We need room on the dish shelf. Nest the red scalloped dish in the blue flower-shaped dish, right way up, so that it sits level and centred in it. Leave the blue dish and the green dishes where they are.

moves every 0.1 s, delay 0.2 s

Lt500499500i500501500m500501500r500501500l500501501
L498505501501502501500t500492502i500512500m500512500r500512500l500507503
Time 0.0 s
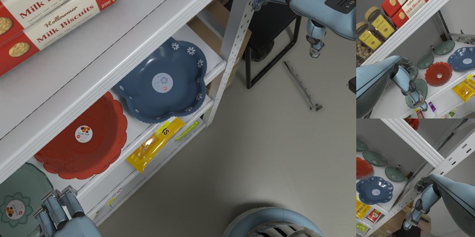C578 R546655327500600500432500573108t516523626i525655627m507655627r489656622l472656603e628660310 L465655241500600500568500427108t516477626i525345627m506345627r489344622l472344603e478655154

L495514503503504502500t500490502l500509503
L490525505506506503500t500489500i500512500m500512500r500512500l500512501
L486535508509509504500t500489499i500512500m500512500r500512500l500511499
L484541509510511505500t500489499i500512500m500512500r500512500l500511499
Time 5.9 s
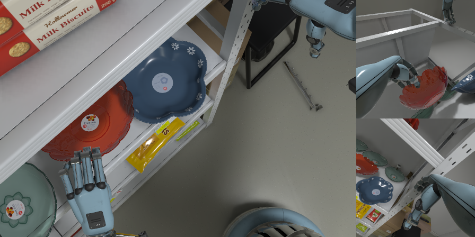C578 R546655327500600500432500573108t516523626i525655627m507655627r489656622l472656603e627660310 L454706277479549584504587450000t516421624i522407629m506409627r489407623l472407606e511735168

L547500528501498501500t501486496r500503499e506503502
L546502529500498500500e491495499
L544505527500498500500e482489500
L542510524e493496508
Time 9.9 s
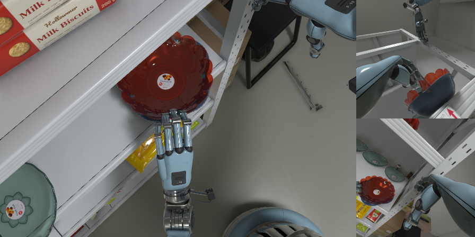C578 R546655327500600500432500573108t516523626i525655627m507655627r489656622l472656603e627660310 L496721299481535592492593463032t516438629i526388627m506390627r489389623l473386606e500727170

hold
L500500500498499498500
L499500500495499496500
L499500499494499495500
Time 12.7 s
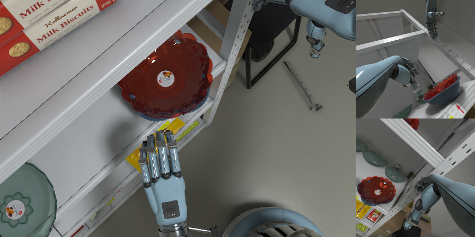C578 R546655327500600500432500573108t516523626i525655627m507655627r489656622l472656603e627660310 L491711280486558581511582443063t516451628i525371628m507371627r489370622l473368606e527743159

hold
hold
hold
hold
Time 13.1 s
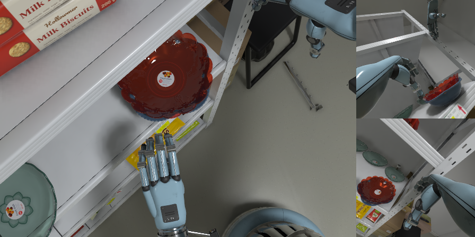C578 R546655327500600500432500573108t516523626i525655627m507655627r489656622l472656603e628660310 L491710278486557581511582444064t516451628i525371628m507371627r489370622l473368606e526743157

hold
hold
hold
hold
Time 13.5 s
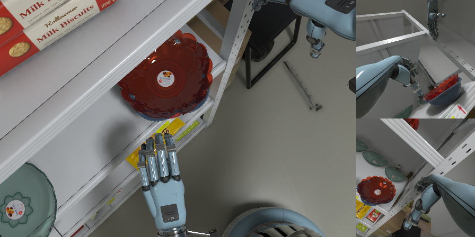C578 R546655327500600500432500573108t516523626i525655627m507655627r489656622l472656603e628660310 L491710278486557581511582444064t516451628i525371628m507371627r489370622l473368606e526743157

done
